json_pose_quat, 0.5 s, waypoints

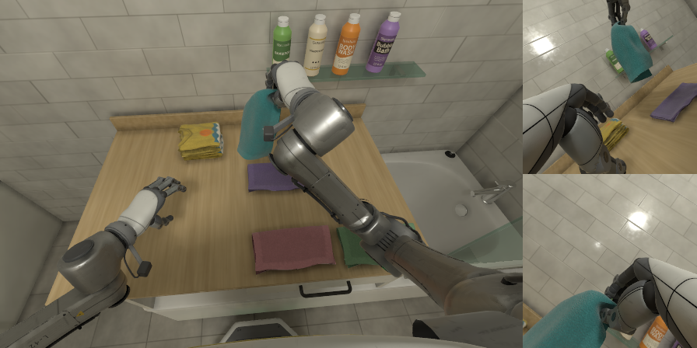R 649 -79 1253, 66 12 -74, 73 13 67, 5, tips 17 43 133, 25 65 136, 7 63 135, -11 58 131. L 488 201 1034, 52 -25 -82, -74 34 -57, 70, tips 12 -8 134, 25 -94 135, 7 -94 135, -12 -94 131. Base. Head -5 52. Camera 153 -5 1589, 60 -5 -80, -8 -100 0
{"right": {"position": [0.649, -0.079, 1.253], "rotation": [0.231, 0.599, 0.716, 0.275], "gripper": 0.005, "thumb": [0.017, 0.043, 0.133], "index": [0.025, 0.065, 0.136], "middle": [0.007, 0.063, 0.135], "ring": [-0.011, 0.058, 0.131]}, "left": {"position": [0.488, 0.201, 1.034], "rotation": [0.160, -0.514, 0.803, -0.256], "gripper": 0.070, "thumb": [0.012, -0.008, 0.134], "index": [0.025, -0.094, 0.135], "middle": [0.007, -0.094, 0.135], "ring": [-0.012, -0.094, 0.131]}, "base": [0.000, 0.000, 0.000], "head": [-0.085, 0.908]}

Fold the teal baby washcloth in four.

{"right": {"position": [0.648, -0.079, 1.254], "rotation": [0.231, 0.599, 0.716, 0.276], "gripper": 0.000, "thumb": [0.017, 0.051, 0.130], "index": [0.023, 0.056, 0.132], "middle": [0.007, 0.060, 0.133], "ring": [-0.011, 0.059, 0.131]}, "left": {"middle": [0.007, -0.094, 0.136], "ring": [-0.012, -0.095, 0.131]}}
